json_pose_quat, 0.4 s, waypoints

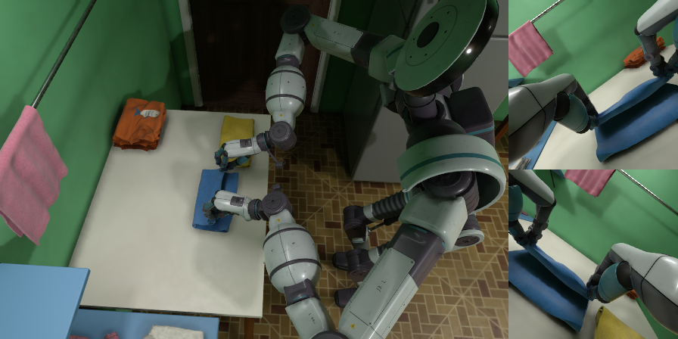R 670 -74 856, 50 5 -86, 85 14 51, 0, tips 20 45 154, 29 59 154, 6 60 155. L 675 120 856, 49 -5 -87, -86 14 -49, 0, tips 20 -47 154, 25 -65 155, 6 -65 154. Base. Camera 518 735 1963, 3 -59 -81, -100 -7 1
{"right": {"position": [0.670, -0.074, 0.856], "rotation": [0.183, 0.628, 0.733, 0.189], "gripper": 0.000, "thumb": [0.020, 0.045, 0.154], "index": [0.029, 0.059, 0.154], "middle": [0.006, 0.060, 0.155]}, "left": {"position": [0.675, 0.120, 0.856], "rotation": [0.173, -0.630, 0.734, -0.184], "gripper": 0.000, "thumb": [0.020, -0.047, 0.154], "index": [0.025, -0.065, 0.155], "middle": [0.006, -0.065, 0.154]}, "base": [0.000, 0.000, 0.000]}

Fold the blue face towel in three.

{"right": {"position": [0.655, -0.074, 0.829], "rotation": [0.211, 0.620, 0.725, 0.211], "thumb": [0.025, 0.077, 0.141], "index": [0.029, 0.044, 0.146], "middle": [0.007, 0.052, 0.150]}, "left": {"position": [0.661, 0.120, 0.831], "rotation": [0.201, -0.623, 0.727, -0.208], "thumb": [0.025, -0.077, 0.142], "index": [0.029, -0.044, 0.147], "middle": [0.007, -0.057, 0.150]}}
